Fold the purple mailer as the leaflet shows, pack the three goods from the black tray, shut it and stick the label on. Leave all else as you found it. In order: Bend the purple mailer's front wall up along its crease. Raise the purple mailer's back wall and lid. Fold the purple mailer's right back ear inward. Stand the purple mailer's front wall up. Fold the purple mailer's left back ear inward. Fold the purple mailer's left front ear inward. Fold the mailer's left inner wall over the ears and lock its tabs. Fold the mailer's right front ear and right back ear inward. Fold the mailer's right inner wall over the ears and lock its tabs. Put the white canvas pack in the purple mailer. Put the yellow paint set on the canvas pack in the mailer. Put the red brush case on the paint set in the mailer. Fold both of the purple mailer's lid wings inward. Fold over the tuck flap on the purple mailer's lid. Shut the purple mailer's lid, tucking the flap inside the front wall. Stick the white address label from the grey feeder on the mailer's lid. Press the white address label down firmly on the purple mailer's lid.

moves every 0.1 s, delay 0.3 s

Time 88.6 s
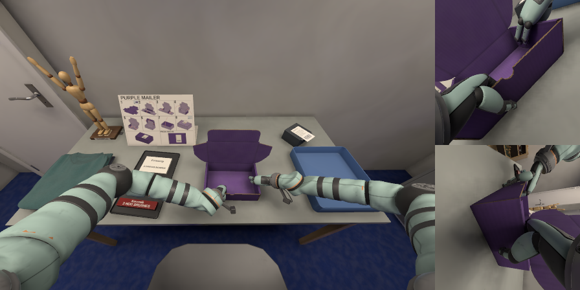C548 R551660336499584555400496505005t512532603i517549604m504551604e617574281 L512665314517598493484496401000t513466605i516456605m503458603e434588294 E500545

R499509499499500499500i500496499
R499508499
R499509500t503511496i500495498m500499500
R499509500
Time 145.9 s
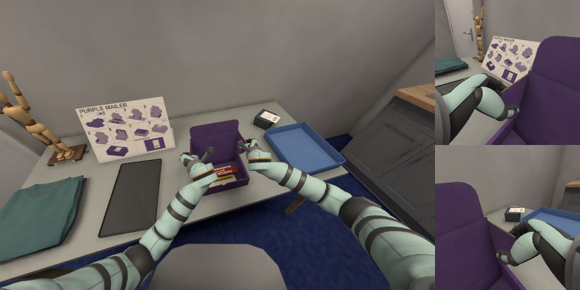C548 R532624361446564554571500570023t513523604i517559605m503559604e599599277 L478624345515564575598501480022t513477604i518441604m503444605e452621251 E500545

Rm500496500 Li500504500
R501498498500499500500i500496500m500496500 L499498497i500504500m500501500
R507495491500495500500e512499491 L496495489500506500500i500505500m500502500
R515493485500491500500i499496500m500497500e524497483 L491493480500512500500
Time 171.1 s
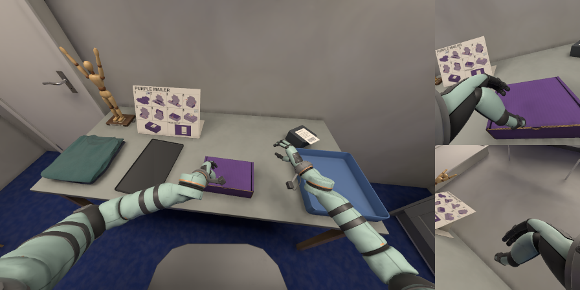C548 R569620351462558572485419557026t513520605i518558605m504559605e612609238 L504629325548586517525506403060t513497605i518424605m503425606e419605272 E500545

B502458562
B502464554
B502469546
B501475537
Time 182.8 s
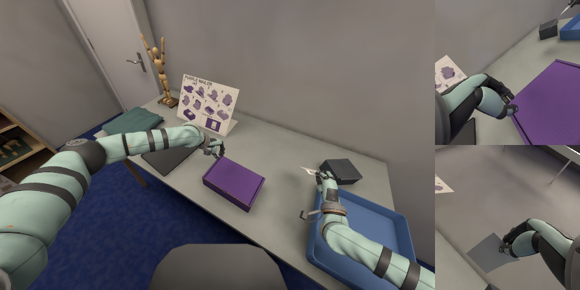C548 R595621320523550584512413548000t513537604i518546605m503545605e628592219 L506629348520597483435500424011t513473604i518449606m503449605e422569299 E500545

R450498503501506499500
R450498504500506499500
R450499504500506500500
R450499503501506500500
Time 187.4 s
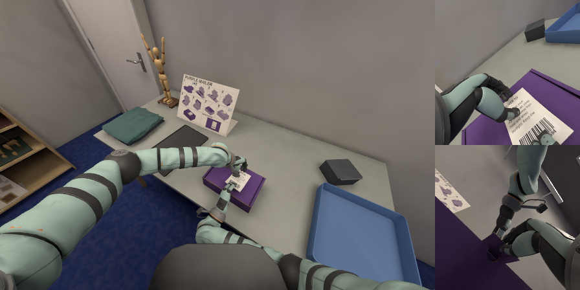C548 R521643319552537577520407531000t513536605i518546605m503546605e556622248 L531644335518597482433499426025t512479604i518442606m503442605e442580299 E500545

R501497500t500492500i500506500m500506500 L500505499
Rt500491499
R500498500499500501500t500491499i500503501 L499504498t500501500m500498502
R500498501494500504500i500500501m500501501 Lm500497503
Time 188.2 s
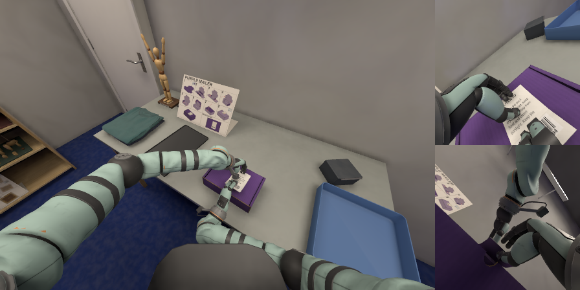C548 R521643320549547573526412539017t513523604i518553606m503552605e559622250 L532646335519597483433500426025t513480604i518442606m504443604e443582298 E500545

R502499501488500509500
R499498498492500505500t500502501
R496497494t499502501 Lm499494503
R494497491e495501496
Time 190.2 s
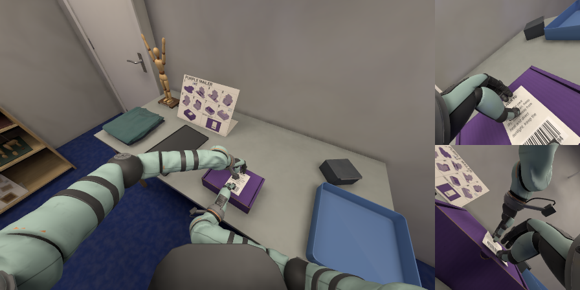C548 R518643314539572558539430560014t513526605i518552606m503552606e560623246 L532646335519597483433500425024t513480604i518442606m503443604e443582299 E500545

Lm499477504
hold
R502499501
R502500502
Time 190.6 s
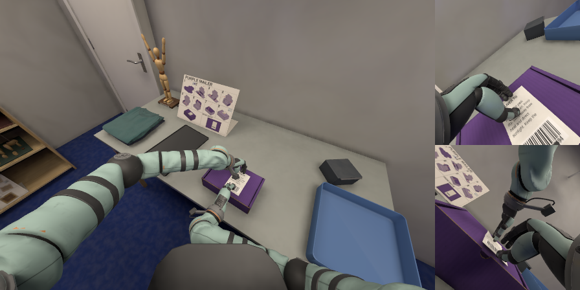C548 R518643314539572558540430560014t513526605i518552606m503552606e560623246 L531646335519597483433500425026t513480604i518442606m504441605e443582299 E500545

R502500502
Lm499480504
hold
hold
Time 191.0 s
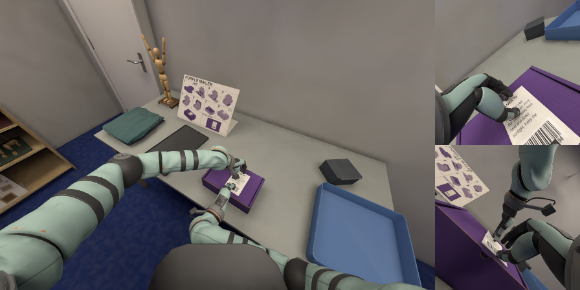C548 R518643315539572558540430560014t513526605i518552606m503552606e560623246 L531646335519597483433500425026t513480604i518442606m504440605e443582299 E500545

R498497490 L501501501m498480505
R496494479t500498500i500502500m500502500 L501495500
R500491474t500493500i500508500m500508500 L501492499m499485503
R505489473t500487500i500513500m500513500 L501490498m499493501
R512486472t500484500i500517500m500514500e512502475 L497491492m501510498
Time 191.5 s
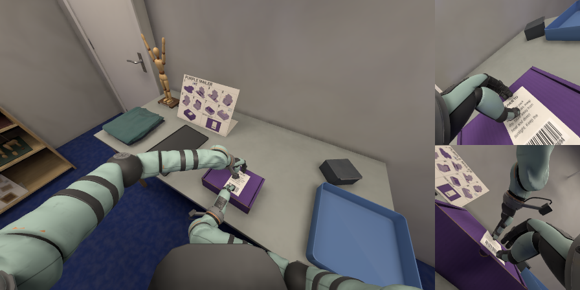C548 R517642310539572558540431560015t513526605i518552606m503553606e559624241 L531644335518597483433499425031t513480604i518442606m503430609e442581299 E500545

R516485474t500483500i500517500m500515500 L491495485m501517496
R511490484m500512500 L490498482m501516496
L489499482
R500499500 L489499483e486500498
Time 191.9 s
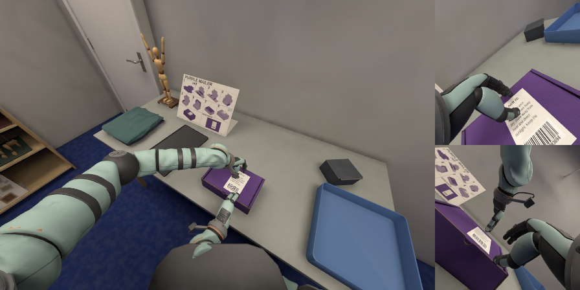C548 R521637298538572558540431560047t512510605i518570606m503568606e564625229 L529642332518597482433499425030t513480604i518442606m503432608e438580298 E500545

L491500484499500500500e488501497
L495504490e494504496
L499508496
L500508498
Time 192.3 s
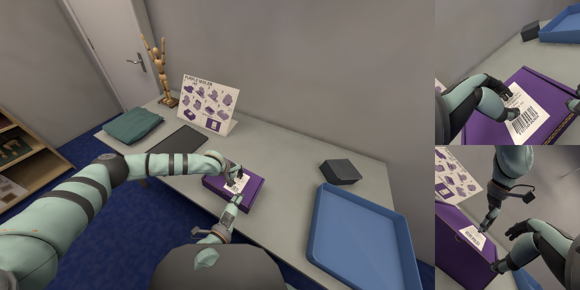C548 R522636297539572558540431560060t512503605i518576606m503576606e565625228 L525642324518597482434499425026t513480604i518442606m503441606e432582297 E500545

L500506499
L500504499
L500503499
L500505499
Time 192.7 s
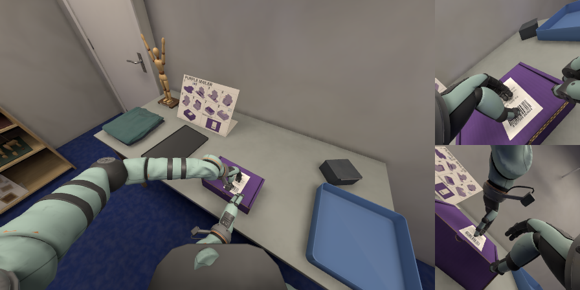C548 R522636297539572558540430560061t512503605i518576606m503576606e564625228 L525646324518597481434498425026t513480604i518442606m503441605e432584296 E500545

L500506499
hold
hold
Lm500497503
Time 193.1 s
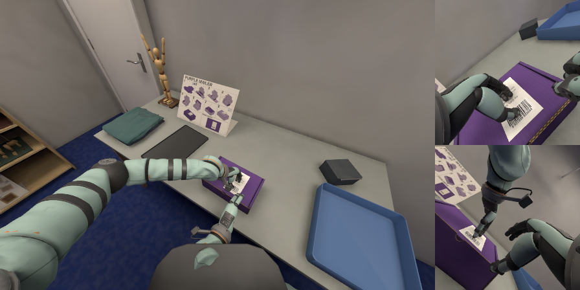C548 R522636297539572558540430560061t512503605i518576606m503576606e564625228 L525647324519597482433499425025t513480604i518442606m504443603e432584296 E500545

hold
L498505497502500498500m500496504
L498505497506500495500
L498505497507500494500m499495504
L498505497506500494500m499494504
Lt500501501m499494503
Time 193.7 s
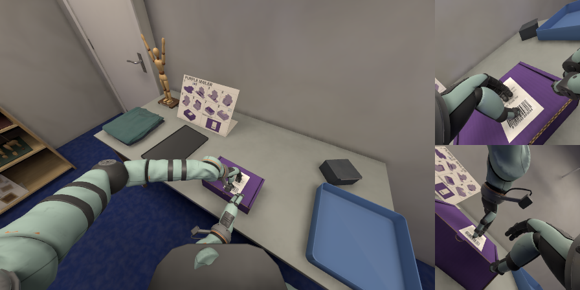C548 R522636297539572558540430560061t512503605i518576606m503576606e564625228 L525647324522597486433504426024t513479604i518442606m504444604e430587293 E500545

Lt500503501
L501506500m499495501
Lt499505501
hold
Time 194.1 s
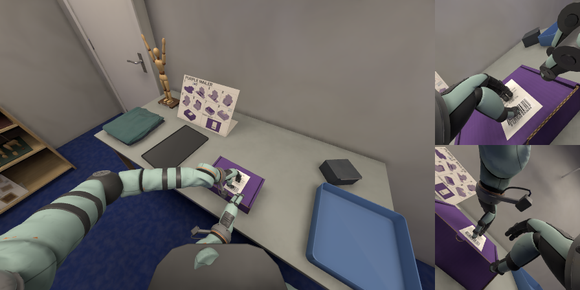C548 R522636297539572558540430560061t512503605i518576606m503576606e565625229 L525647324528596493434514426023t513477604i518442606m503442606e428591291 E500545

R501499500 Lt499506501m500495501
R504498499t500496500i500504500m500504500 L501505500t499508501i500498500m500494501
R517494495501497502500t500495500i500505500m500505500 L501502500t499516501i500492500m500488500
R531491491503495504500 L501497500t499524500i500487500m500483499
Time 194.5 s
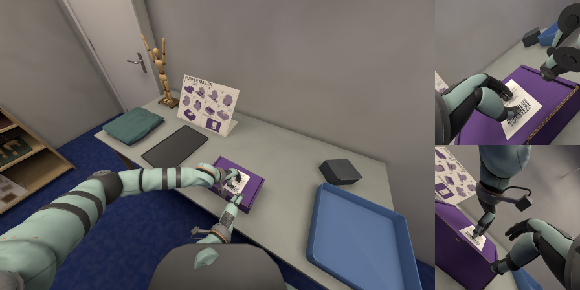C548 R522636297539572558540430560061t512503605i518576606m503576606e565625228 L525647324528596493434514426023t513477604i518442606m503441606e428591291 E500545

R537489489504495505500e550495497 L501493500500499500500t499530499i500485500m500481498
R537488488504495504500e551491499 L501491501500498501500t500526497m500492499
R536488488503495504500e551486499 L501491505499495505500t500506499m501500500
R536488488503495504500e551480500 L500493509499492508500t500494500
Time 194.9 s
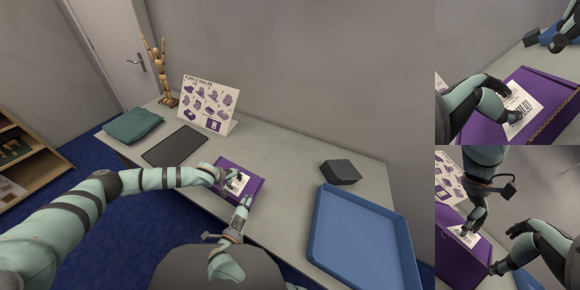C548 R533633294531572562540431560070t512498605i518581606m503580606e580624226 L524645324528596492434513426058t512497605i518430606m503424606e427590290 E500545

R537488488504495504500e551476501 L499496510499492508500t500490502m500503500
R534489489504496504500e547474502 L498498509498494507500t500493501
R521494494502498503500e528483502 L496501507499496504500
R506497498 L495504504
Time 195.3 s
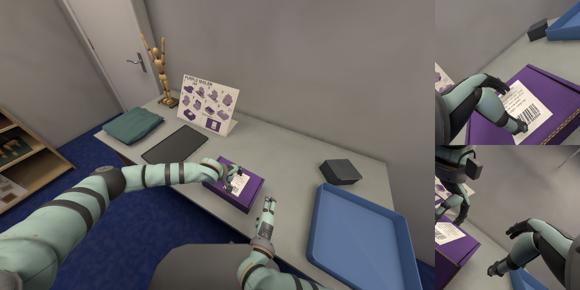C548 R549628289520570568539431560070t512498605i518581606m503581606e603615227 L524643327519598493441506420064t512501604i518424606m504424605e431588293 E500545

R499498499500500499500 L495506501
L496504500
L498504500
L500504499
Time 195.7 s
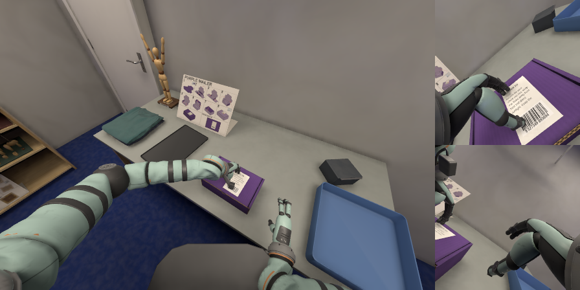C548 R554626288517570569539431560070t512498605i518581606m503581606e610610227 L522645330516598492444503417060t512497605i518424606m503424605e432588293 E500545

L501503499
L500505498
hold
hold
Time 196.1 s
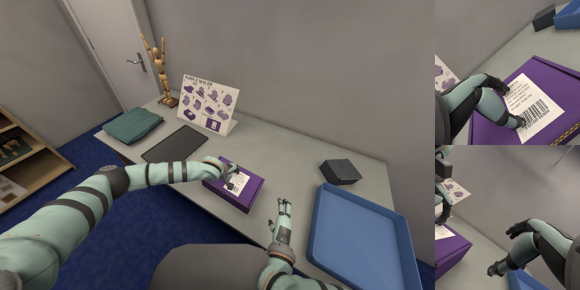C548 R554626288517570569539431560070t512498605i518581606m503581606e611611227 L522646330516598493444503417060t512497605i518424606m503425604e432589293 E500545

L500499499m501499502
L501494498
L504490496
L508488493
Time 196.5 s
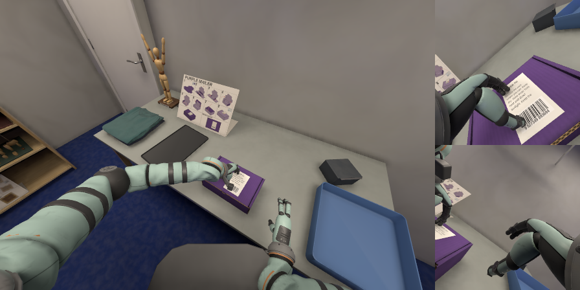C548 R554626288517570569539431560070t512498605i518581606m503581606e611611228 L522646330516598494444504417060t513497605i518424606m503424605e432589293 E500545

R499499498 L512491490m500501500
L515496488
L515501488e513502500
L514504490
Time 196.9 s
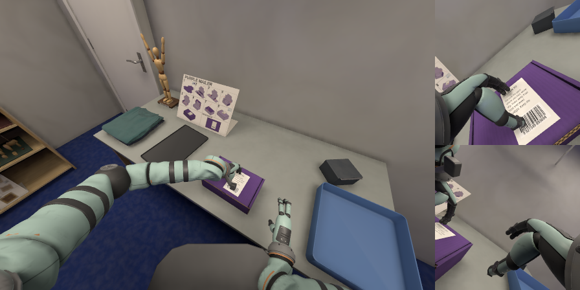C548 R554626288517570569539431560070t512498605i518581606m503581606e610611227 L526643327516598493444503417060t513497605i518424606m504424606e434588293 E500545

L509505494
L504505496
L501504497
L499504499
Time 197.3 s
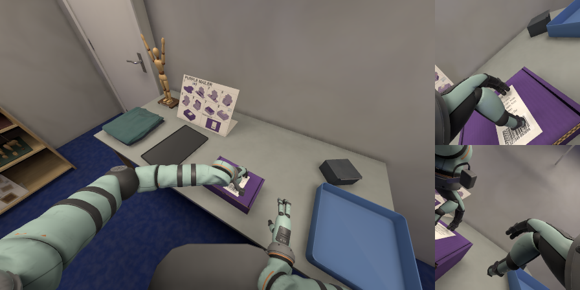C548 R554627288517570569539431560070t512498605i518581606m503581606e610611227 L531645324516598493444503417060t513497605i518424606m504424606e439590293 E500545

L499504499
L499506499m499500500
Lm499500500
hold
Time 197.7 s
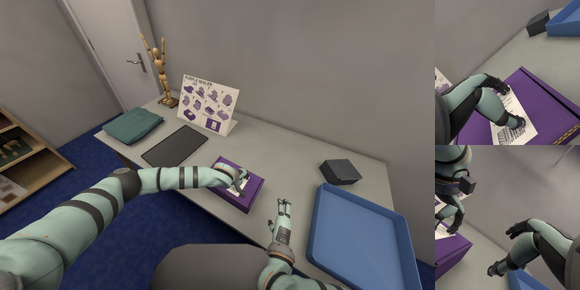C548 R554626288517570569539431560070t512498605i518581606m503581606e610611228 L532646324516598493444504418060t513497605i518424606m504424605e440591292 E500545

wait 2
Lm499500502
R498498500
Lt501500500
hold
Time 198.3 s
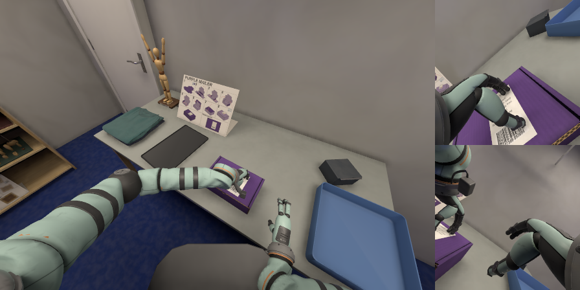C548 R554627288517570569539431560070t512498605i518581606m503581606e610611228 L532647324517598494444504418060t512497604i518424606m504424604e440592292 E500545

hold
L498496499m499500502
L497487500498500501500t500503500i500497500m499496502
L494480503498501500500t500505500i500495500m500495501
L488478506498502500500m500496499
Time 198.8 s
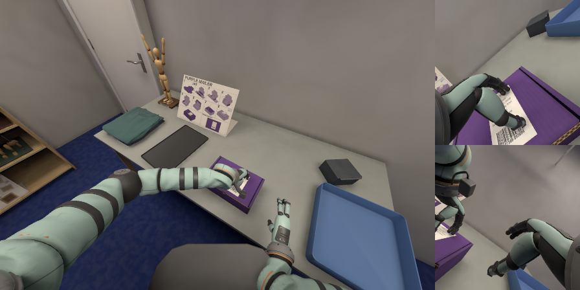C548 R554626288517570569539431560070t512498605i518581606m503581606e610611228 L532646324517598494444504418060t513497604i518424606m504424605e440591293 E500545

L476479513498504499500m501498499
R499499498 L464482519498505498500
L459484522498506498500
L459484523497507498500
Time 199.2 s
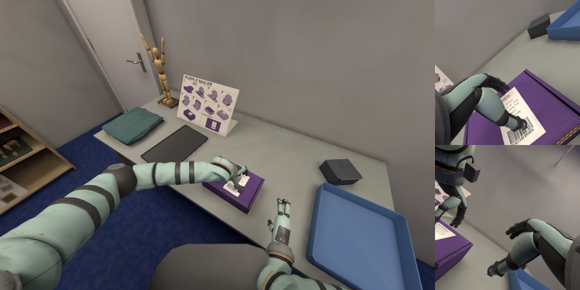C548 R554626288517570569539431560070t512498605i518581606m503581606e610611227 L528639326516598491442502419069t513502604i518420606m503420606e433585295 E500545

L459484524497507498500
L460484523497506498500
L460484522497506498500
L460484523497506498500
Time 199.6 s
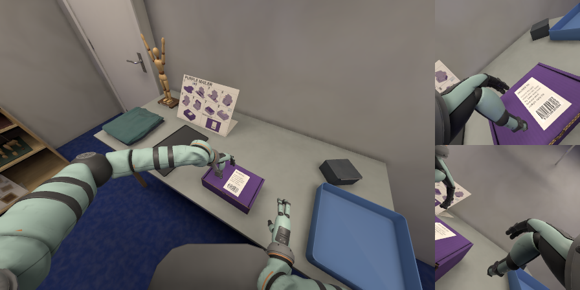C548 R554626288517570569539431560070t512498605i518581606m503581606e610611227 L508631337518597485433501426070t513502604i518419606m504419606e419574296 E500545

L460484523497506498500
L463486520497506498500
L478491511498504499500
L493496503500502500500
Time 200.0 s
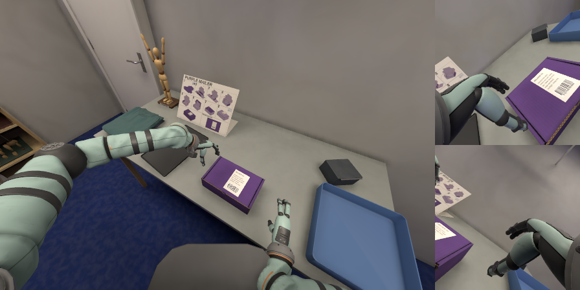C548 R554626288517570569539431560070t512498605i518581606m503581606e610611227 L492625346520596480427500431070t513502604i518419606m504419606e410567294 E500545

hold
hold
L501499498500500500500
hold
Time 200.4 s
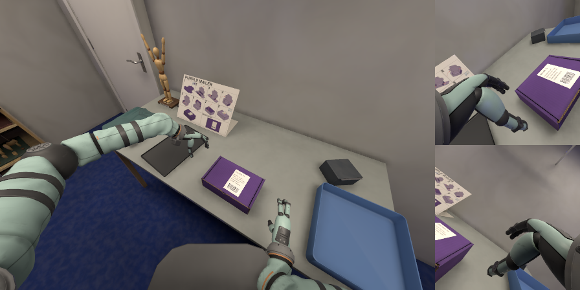C548 R554626288517570569539431560070t512498605i518581606m503581606e610611227 L484622350520595477424500435070t513502604i518419606m504419606e409567293 E500545

hold
hold
L500499499
hold
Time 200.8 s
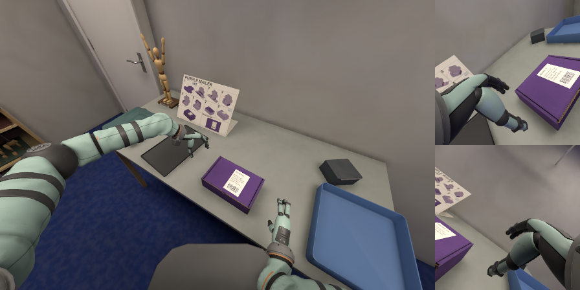C548 R554626288517570569539431560070t512498605i518581606m503581606e610611227 L485622350520595477424500435070t513502604i518419606m504419606e409567293 E500545

hold
hold
hold
hold
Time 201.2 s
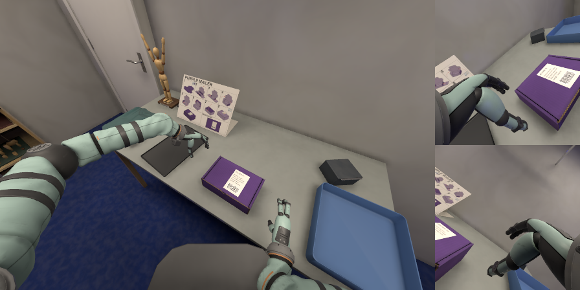C548 R554626288517570569539431560070t512498605i518581606m503581606e610611227 L485623350520595477424500435070t513502604i518419606m504419606e409567293 E500545

hold
hold
hold
hold
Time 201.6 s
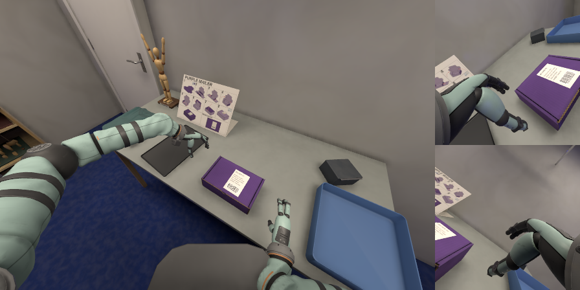C548 R554626288517570569539431560070t512498605i518581606m503581606e610611227 L485623350520595477424500435070t513502604i518419606m504419606e409567293 E500545

done
